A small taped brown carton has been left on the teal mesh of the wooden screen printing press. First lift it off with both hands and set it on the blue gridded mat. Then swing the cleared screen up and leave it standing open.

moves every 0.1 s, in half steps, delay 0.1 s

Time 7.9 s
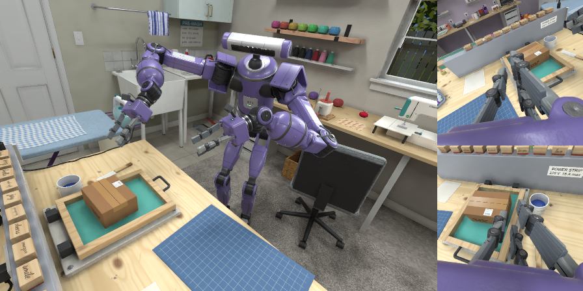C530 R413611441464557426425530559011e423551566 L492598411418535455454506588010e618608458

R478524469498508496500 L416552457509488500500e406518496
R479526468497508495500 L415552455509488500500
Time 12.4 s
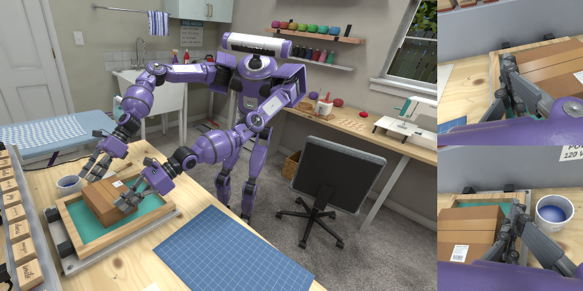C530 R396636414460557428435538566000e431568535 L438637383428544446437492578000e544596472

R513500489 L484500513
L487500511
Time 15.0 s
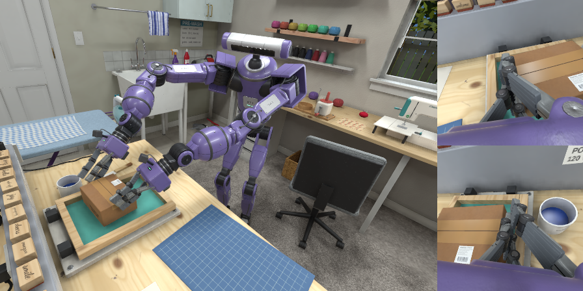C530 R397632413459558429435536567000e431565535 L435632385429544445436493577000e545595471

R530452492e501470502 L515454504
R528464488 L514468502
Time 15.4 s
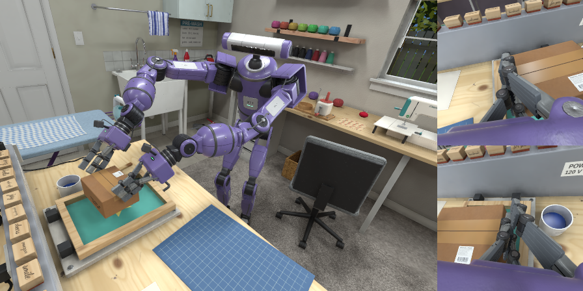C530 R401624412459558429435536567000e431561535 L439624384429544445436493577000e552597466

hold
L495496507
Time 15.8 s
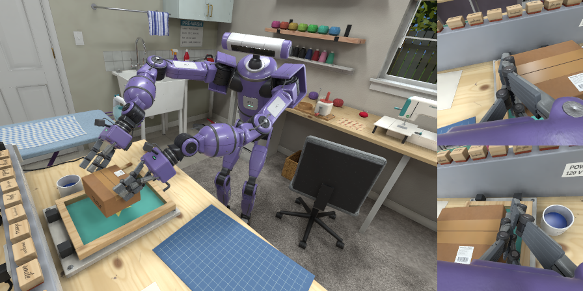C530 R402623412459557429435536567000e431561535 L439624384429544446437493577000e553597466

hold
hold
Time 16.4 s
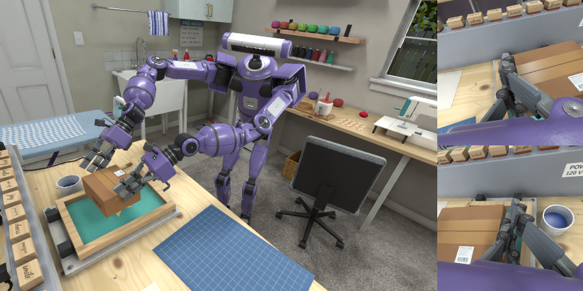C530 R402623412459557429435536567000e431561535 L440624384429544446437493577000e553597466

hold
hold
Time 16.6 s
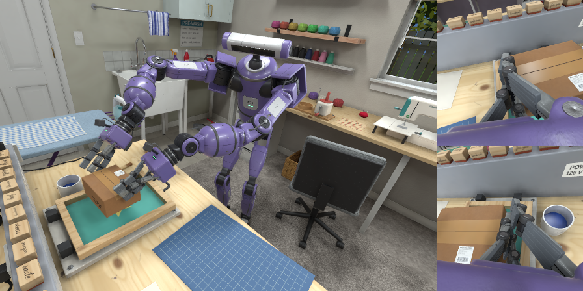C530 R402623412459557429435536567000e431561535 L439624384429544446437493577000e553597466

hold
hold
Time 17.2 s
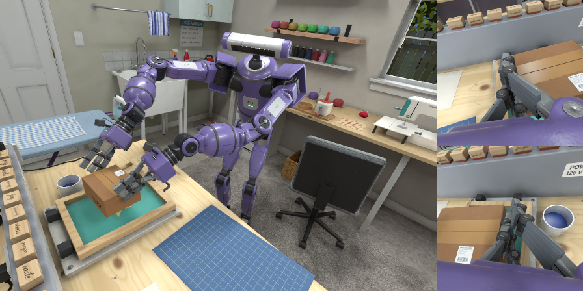C530 R402623412459557429435536567000e432561535 L440624384429544446437493577000e554597466

R548490476498496496500 L538494492501498502500
R567490469498492496500 L558494487500496500500
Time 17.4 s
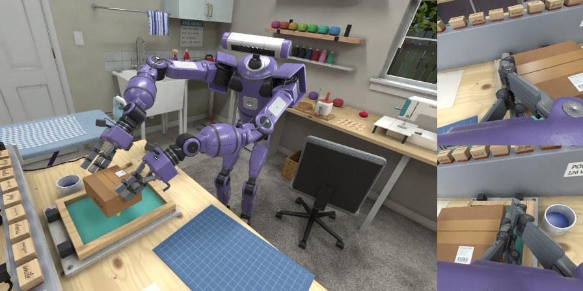C530 R405623411459558429435536567000e432561534 L443623383429544445436493577000e558598464

R588486461497492499500 L577490479501494502500
R599486457497492499500e522494464 L591488477501494502500
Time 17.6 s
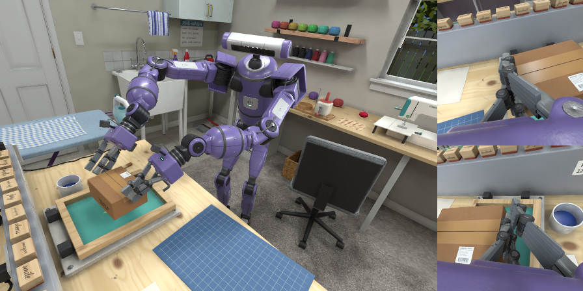C530 R412622407461558428433536565000e434561531 L450623380431544443434493575000e566601461

R606486453498490496500e527492460 L598490473501494502500
R608488453498490496500e529500456 L600492472501494502500
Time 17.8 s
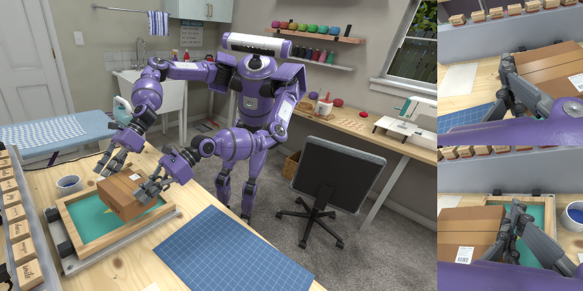C530 R422621403463558427432536563000e437560527 L461622377432544441432493573000e576604458

R608492453497490499500e533502454 L598496473501494502500
R608496453497490499500e537504453 L598498473501492502500
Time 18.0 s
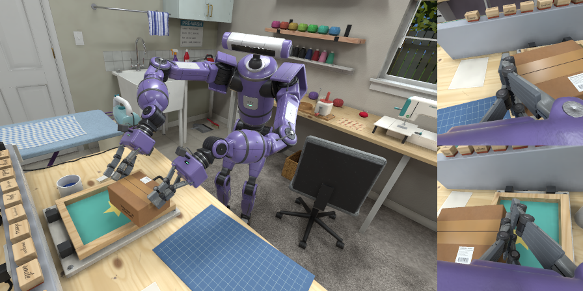C530 R432621398465558426430536561000e440561522 L473621374434544439430493571000e585606457

R610498452498490496500e540508451 L600502472501492502500
R610498452498490496500e545506451 L600502472501492502500
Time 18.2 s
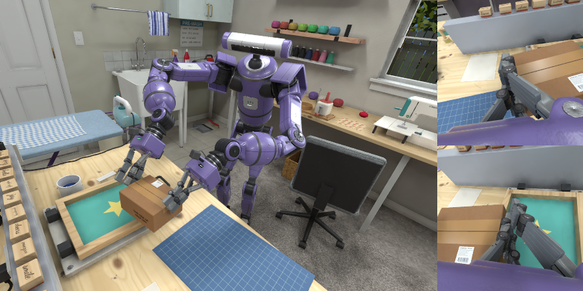C530 R443621393467558425428536559000e444561516 L484621370436544437427493568000e594607456

R608502453498490496500 L598506473501494502500
R609504454496490497500 L598508473498494501500
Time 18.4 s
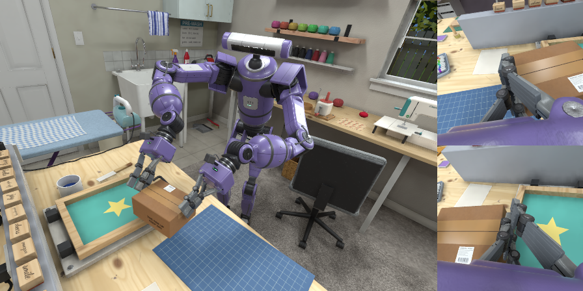C530 R454622388470558424426536557000e450562511 L495622367438544435425492566000e603607456

R609510454498490496500 L598514473500492500500
R609512454498490496500e561512452 L598516473501492502500
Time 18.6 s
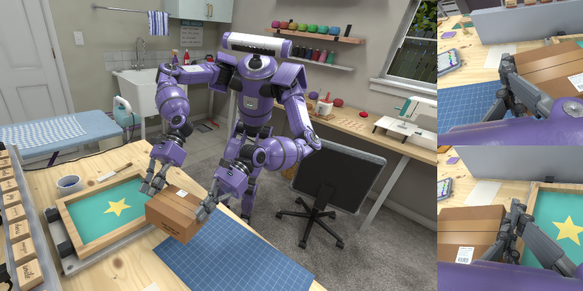C530 R464623384472558423424536554000e455565506 L507623363440544433423493564000e610608457

R609514454496490497500 L598516473501494502500
R610516456496490497500 L598522473501494502500e564496511
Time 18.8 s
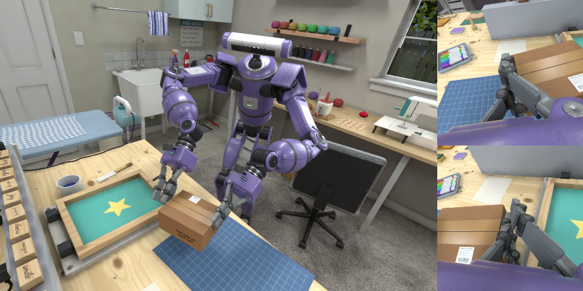C530 R475625379475558422422536552000e462566501 L518625360442544431421493561000e618608458

R606522458499490498500 L592524474501492502500e557494512
R597528461499490498500 L584530476500492500500
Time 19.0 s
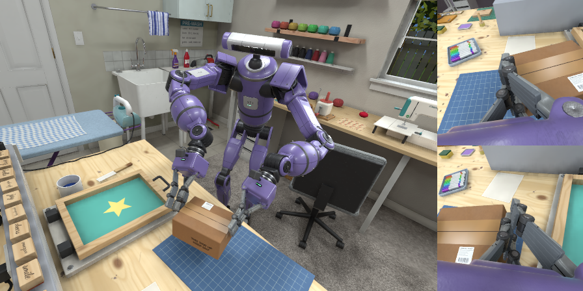C530 R485627374477558421421536549000e470569496 L529628356444544430420493559000e624607460

R577538470498492496500 L561542483
R553546480 L538550490501498502500
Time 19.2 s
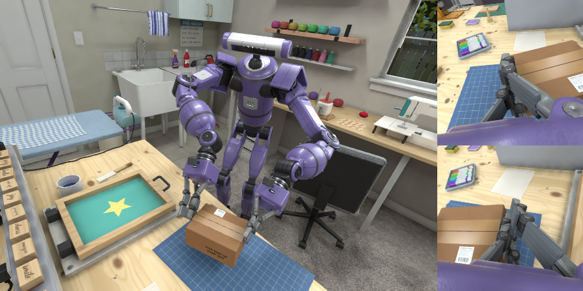C530 R494631370479558421419535547000e477573493 L538631354446544428418493557000e628608461

R530542489 L514546497
R516536496 L499538503
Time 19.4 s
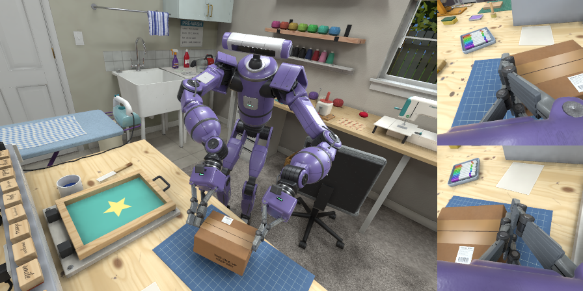C530 R498637369480558421419536547000e480577492 L542637352447544428418493556000e629610462

R511524499 L494526505
R511516499 L492518506
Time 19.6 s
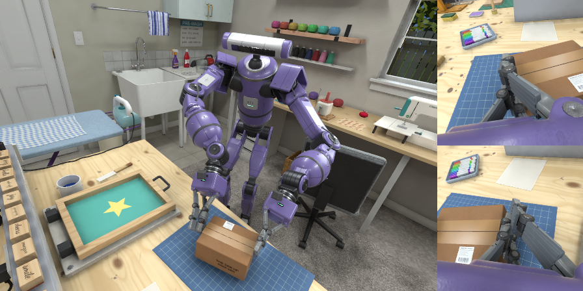C530 R498640369480558421419536547000e481578492 L542640352447544428417493556000e628611462

R510504497 L491508504
R511502499
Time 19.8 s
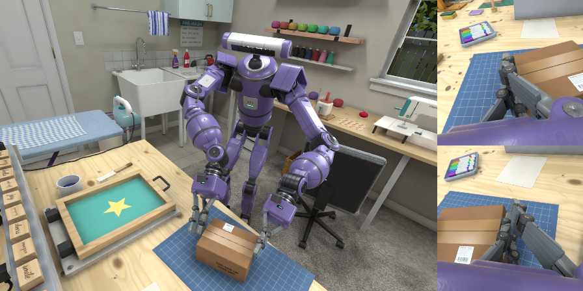C530 R498642369480558421419536546000e481580492 L543642352447544428417493556000e628612463

hold
hold
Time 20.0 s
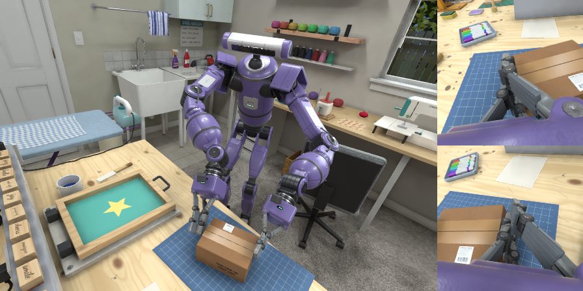C530 R498642369480557421419536546000e481580492 L543643352447544427417493556000e628612463

hold
R509502500
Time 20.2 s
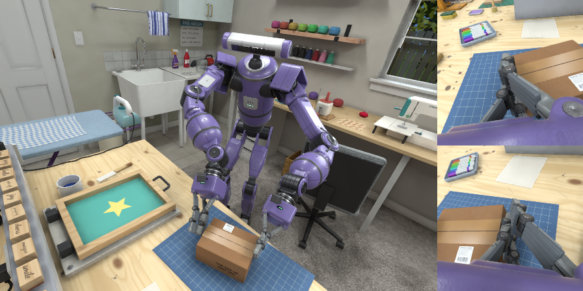C530 R498642369480557421419536546000e481580492 L543643352447544427417493556000e628612463

hold
R506502499 L493502504
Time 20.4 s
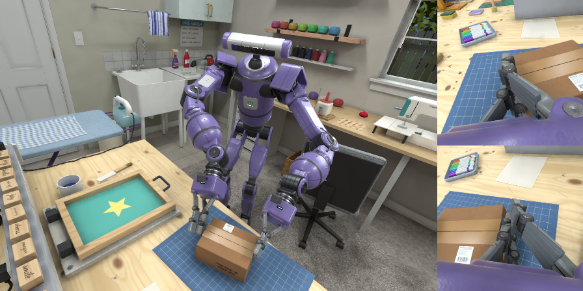C530 R498642369480557421419536546000e481580492 L543643352447544427417493556000e628612463

R496500504499498498500 L504500500
R484494513e473484509 L520494499
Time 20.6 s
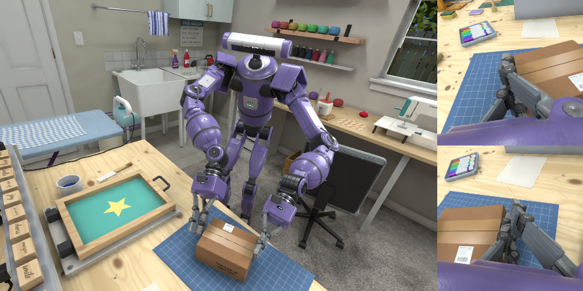C530 R498642369481557420419536546000e480580492 L543643352447544428418492556000e628611463

R468478530 L539480507
R462460546501498502500 L553464521500500500508
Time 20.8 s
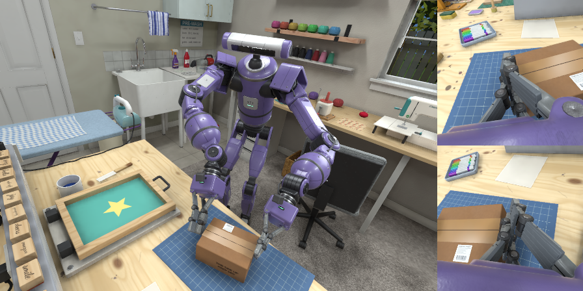C530 R497642370481557420419537546000e478579493 L544642352446544428418492556000e629611463

R467450564505496506500 L557452538
R473454567510492515510 L552450546502500499519
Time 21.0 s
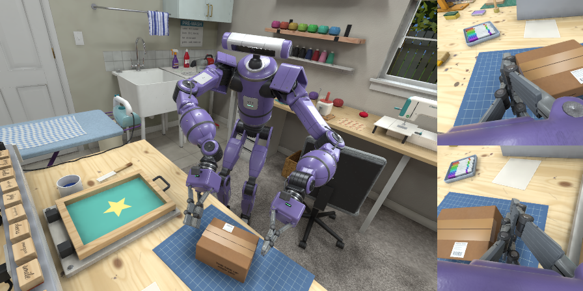C530 R492636376481557420418536545000e466572498 L552637355447544428418492556000e640608466

R479476557513488522508 L537466538e554470518
R482498545518486527510 L524482526504500498530e537474511
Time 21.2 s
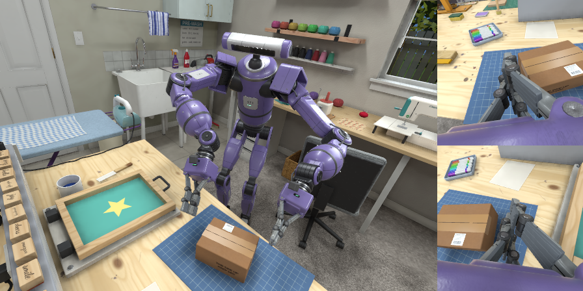C530 R489631384480559422414528543000e461566501 L557632360447545428417492556007e646604468

R482506536519484529500e494462505 L520490521
R483508538517484530512e495462507 L519488520503500496514
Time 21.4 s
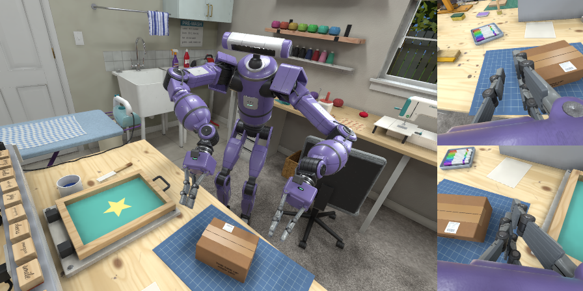C530 R488632388478562425410516540007e460562502 L559631363447546428417492556030e650602469

R481504538517484530500 L520486521503500496500
R482506540517486530510 L521486523504502498517
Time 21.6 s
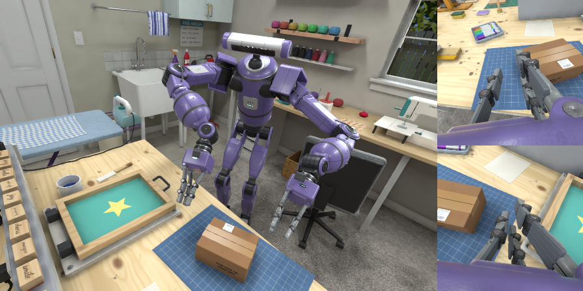C530 R486632392476564427406504534008e460559503 L562629365448547429417493556042e652600471

R483506538517486530500 L521488521504500498500
R483506538517486530504 L520488521504500498516
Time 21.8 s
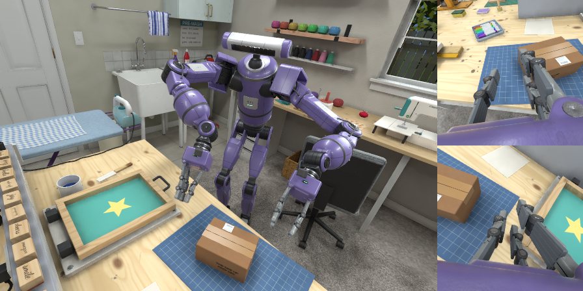C530 R484633397472565429405491529016e459556504 L564627368448548430417492556054e655598472

R482506536519484529500 L518488522504500498500
R483504538519484529504 L520488521503500496516
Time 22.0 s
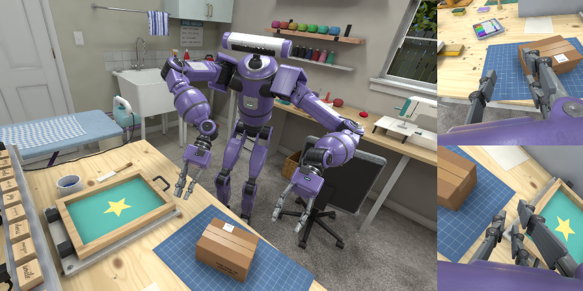C530 R482634401469566432405479523020e459554505 L566626370449550430417492556065e658596473

R483504538517486530500e504472503 L520488521504500498500
R485506537517486530504e507474501 L521488521504500498516e512486505
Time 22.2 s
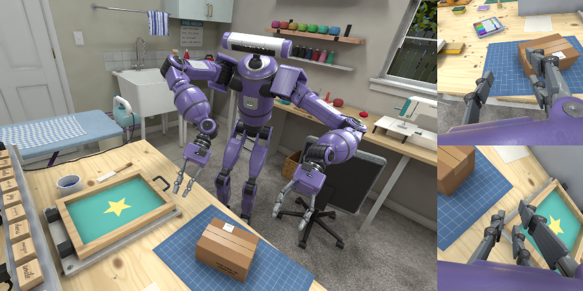C530 R480634405466567435407467515024e459551505 L568625372449551431417493555077e660594475

R485506537517486530500e505478502 L521488521504500498500e521474512
R483506538517486530503e505480502 L520488521504502498516
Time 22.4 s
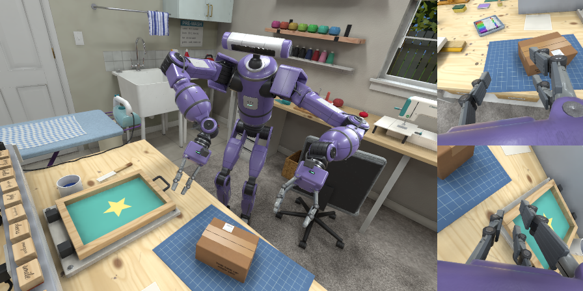C530 R478635409461567437411456507027e459548505 L571623375450552431417493555089e663591476

R480504537517486530500e505480502 L520488521503502496500
R482504536516486528504e504482503 L520488521503500496517
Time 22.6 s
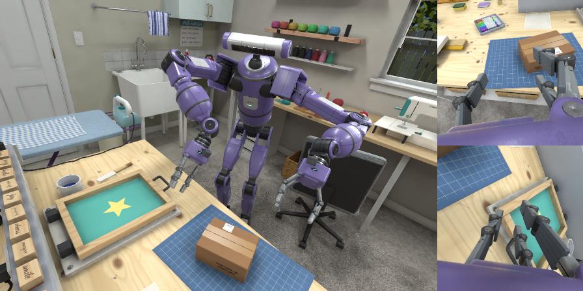C530 R476635413457567439416446499030e460546506 L573622377450554432417492556100e665588478

R483504538516484528500e507480501 L520488521504500498500
R481506538517486530503 L520488521504500498516
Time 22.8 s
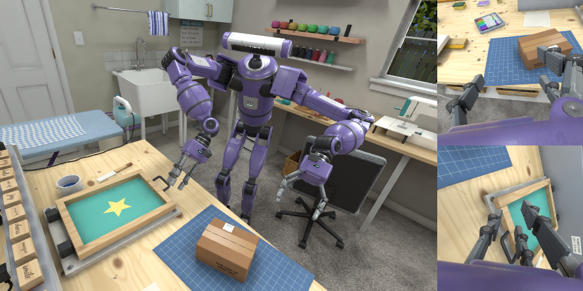C530 R474636417454565440423437491034e460544506 L575621380450555433417493555112e668584479

R483506538517486530500 L520488521504500498500
R482510540516486528500 L516490519504500498508
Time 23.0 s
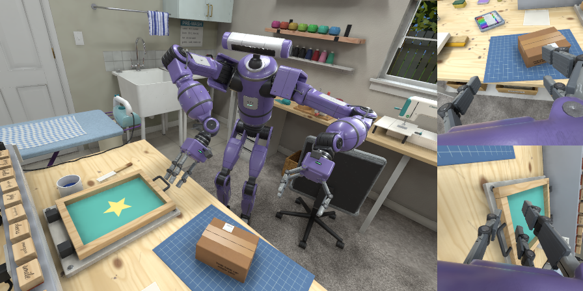C530 R472636421450564441431430483037e461542506 L577619382451556433417493555123e670581481

R480518546515486526500 L511492513
R478524549515488526500 L507496505
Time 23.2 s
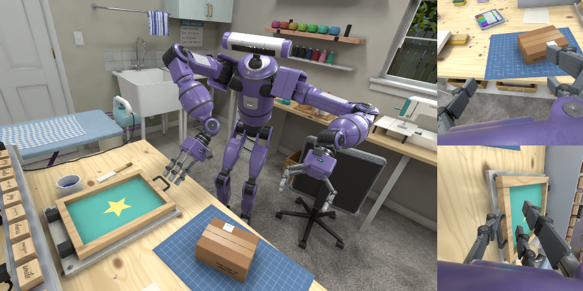C530 R470638426447562442440424475037e461542506 L579618384451557434417493555128e671578482

R474530551514488524500e485518505 L504500503
R472532543513490521500e480530505
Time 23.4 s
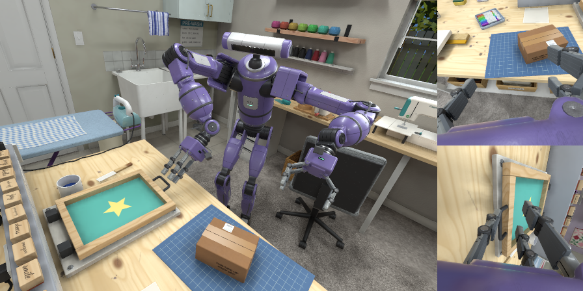C530 R468640432443559443449420468037e460543507 L580618384451557434417493555128e671578483

R468536521510494515500
R469532496504496509500
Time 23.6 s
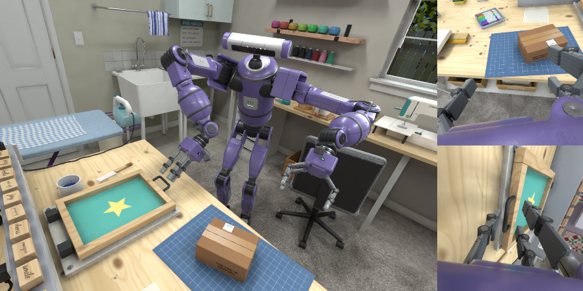C530 R465644436441558443456418462037e458546507 L580618385451557434417493555128e671577483

R475528486
R484516486
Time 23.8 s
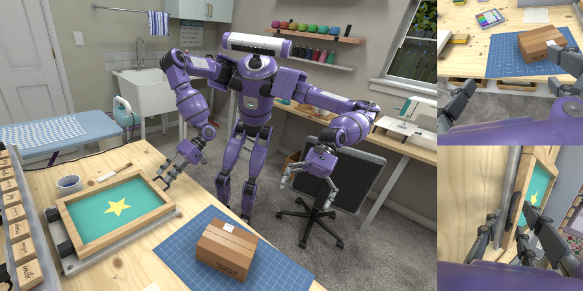C530 R461648435440557444459418461037e458549506 L580618384451557434417493555128e671578483

R492508493
hold
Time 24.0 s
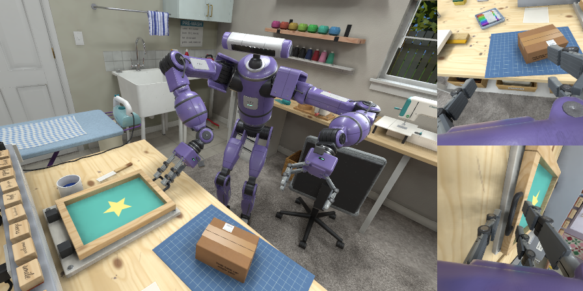C530 R460649433440557444459418461037e458550506 L580618384451557434417493555128e671578483

hold
R500500500500500500463
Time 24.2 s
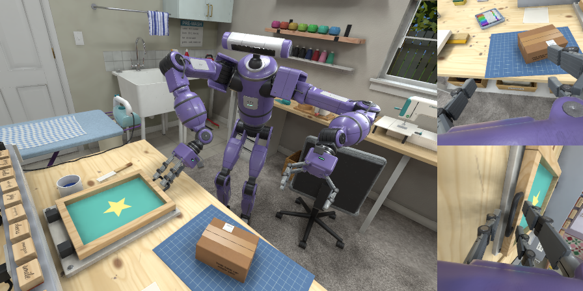C530 R460649433440557443459418461037e458550506 L580618384451557434417493555128e671578483

R500500500
hold
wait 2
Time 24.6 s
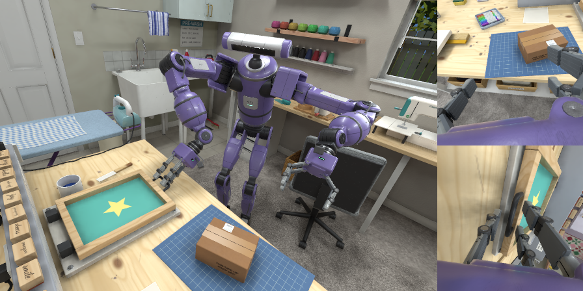C530 R460649433440557443459418461035e458550506 L580618384451557434417493555128e671578483

hold
hold
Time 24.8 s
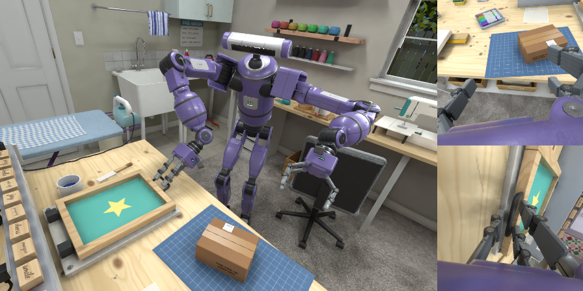C530 R459648433440556443459417461015e458550506 L580618384451557434417493555128e671578483

hold
hold
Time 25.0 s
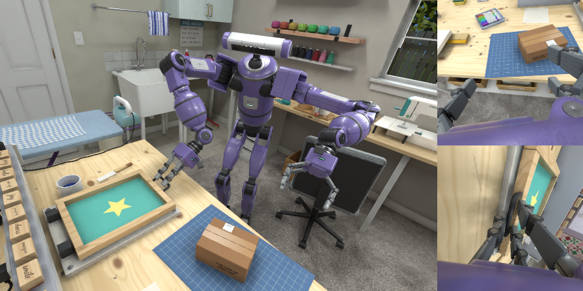C530 R459649433440556443460417461014e458550506 L580618384451557434417493555128e671578483

hold
R504496503
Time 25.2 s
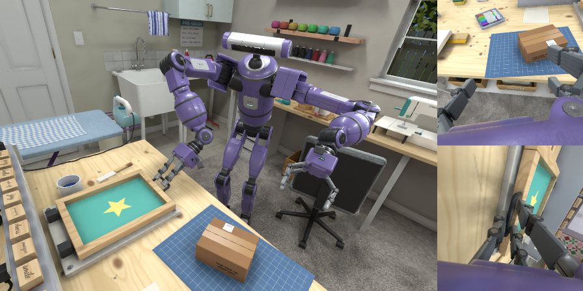C530 R459649433440556443461417461014e458550506 L580618384451557434417493555128e671578483

R504484503
R501460502498502496500
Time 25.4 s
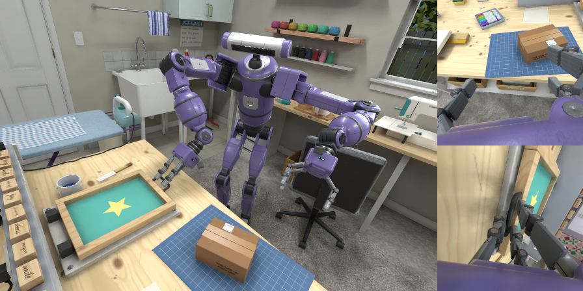C530 R459648433440556443460417460014e458549506 L579618384451557434417493555128e671578483

R499436498496502500500e496454518
R496418496495502503500e485454528
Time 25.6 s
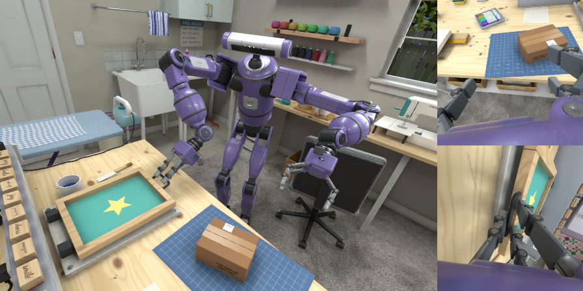C530 R459641433440555442461417461012e457544508 L580618384451557434417493555128e671578483

R490404489495502503500e475466535
R483398484493504504500e477456538
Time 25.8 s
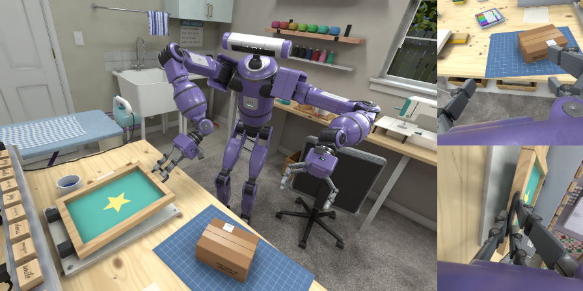C530 R458634432439554442462416461011e456542510 L580618384451557434417493555128e671578483

R479398479493502504500e489454532
R473400473494500505500e496454529
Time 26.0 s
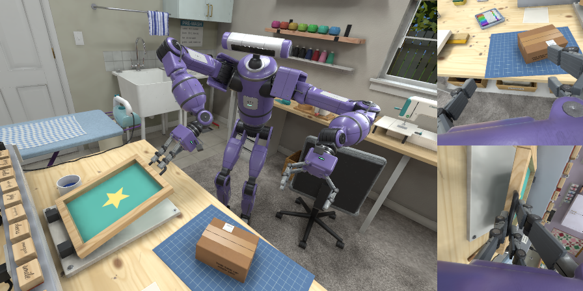C530 R456620430438552441462414465009e453535516 L580618384451557434417493555128e671578483

R468402467495500507500e496458529
R463406462495498507500e497464526
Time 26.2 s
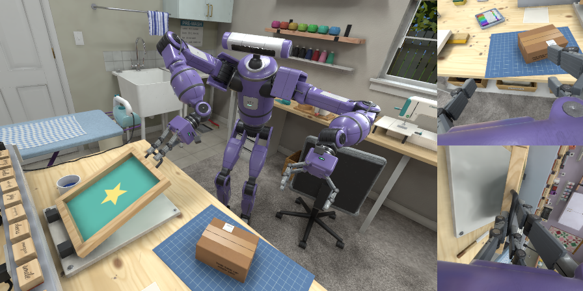C530 R453610427436550441464413466009e452530519 L580618385451557434417493555128e671578483

R459410458495498507500e498468523
R454414454495498507500e500474518
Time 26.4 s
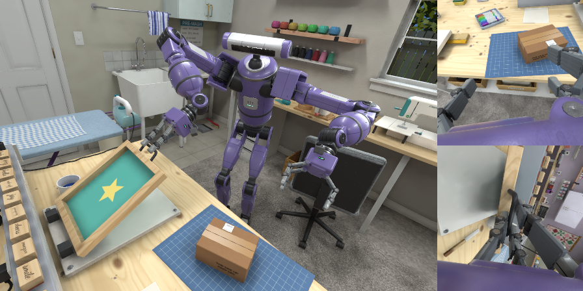C530 R448600423435547440465412468009e452527522 L580618385451557434417493555128e671578483

R453418450495498507500e491494513
R449424447493496508500e487508509
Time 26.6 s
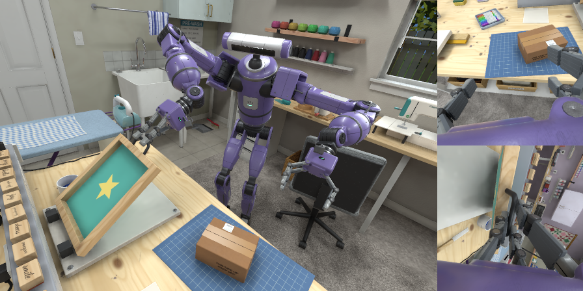C530 R443591418434545440466411470009e451526523 L580618385451557434417493555128e671578483

R447430444493496508500
R443434439496498509500
